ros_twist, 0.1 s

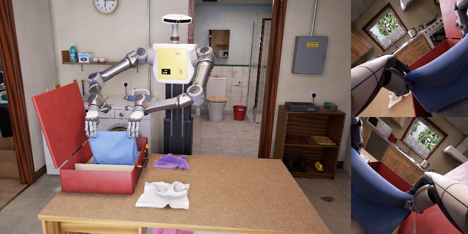R 727 -315 213, 29 8 -95, 92 26 30, 4, tips 16 37 135, 25 55 136, 10 58 137, -11 53 132. L 678 -101 211, 30 4 -95, -94 -13 -30, 1, tips 18 -47 131, 28 -65 136, 5 -64 135, -11 -57 131. Base. Camera 2062 447 729, -94 -21 -27, -22 98 1

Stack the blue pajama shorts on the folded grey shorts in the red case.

right_twist: {linear: {x: -0.031, y: -0.011, z: -0.048}, angular: {x: 0.00, y: 0.00, z: 0.00}}
right_gripper: {position: 0.000}
right_thumb: {thumb_x: 0.000, thumb_y: 0.000, thumb_z: 0.000}
right_index: {index_x: 0.000, index_y: 0.000, index_z: 0.000}
right_middle: {middle_x: 0.000, middle_y: 0.000, middle_z: 0.000}
right_ring: {ring_x: 0.000, ring_y: 0.000, ring_z: 0.000}
left_twist: {linear: {x: -0.034, y: -0.007, z: -0.045}, angular: {x: 0.00, y: 0.00, z: 0.00}}
left_gripper: {position: 0.000}
left_thumb: {thumb_x: 0.000, thumb_y: 0.000, thumb_z: 0.000}
left_index: {index_x: 0.000, index_y: 0.000, index_z: 0.000}
left_middle: {middle_x: 0.000, middle_y: 0.000, middle_z: 0.000}
left_ring: {ring_x: 0.000, ring_y: 0.000, ring_z: 0.000}
cmd_vel: {linear: {x: 0.000, y: 0.000}, angular: {z: 0.00}}
